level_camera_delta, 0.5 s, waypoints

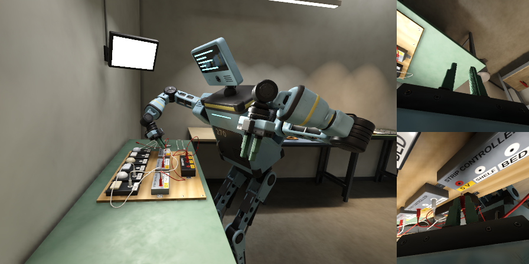R -200 363 1189, 60 76 -24, 38 0 93, 11. L 172 199 602, -17 98 -11, 54 0 -84, 27. Base. Camera 443, 1 21 98, 100 -5 0

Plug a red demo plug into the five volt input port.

R494508501500500500489 B500500500
